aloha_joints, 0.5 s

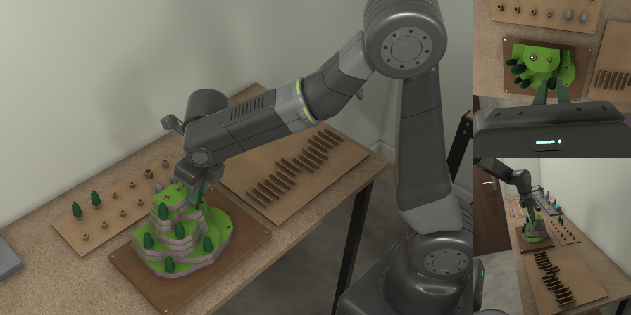R joints -39 26 95 -6 50 30, 474 227 150, 16 3 -99, 21 -98 0, 18. Torso joints 467. Base. Camera -143 697 972, 53 -50 -68, -69 -72 -1
[-0.677, 0.461, 1.661, -0.101, 0.871, 0.527, 0.16, 0.467, 0.000, 0.000, 0.000]

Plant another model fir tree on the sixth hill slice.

[-0.675, 0.489, 1.680, -0.105, 0.826, 0.532, 0.14, 0.467, 0.000, 0.000, 0.000]
